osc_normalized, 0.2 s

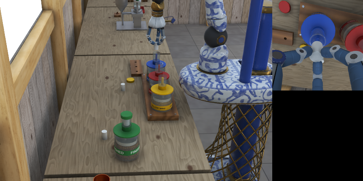R 329 -192 1039, 0 -1 -100, 31 95 0, 18, tips 0 -19 145, 13 7 144, -15 8 144. Base. Camera 525 1693 1749, -4 -88 -47, -100 4 0

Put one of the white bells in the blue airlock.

[-0.001, 0.001, -0.004, 0.000, 0.000, 0.000, 0.96, 0.000, 0.000, 0.000, 0.000, 0.000, 0.000, 0.000, 0.000, 0.000, 0.000, 0.000, 0.000]
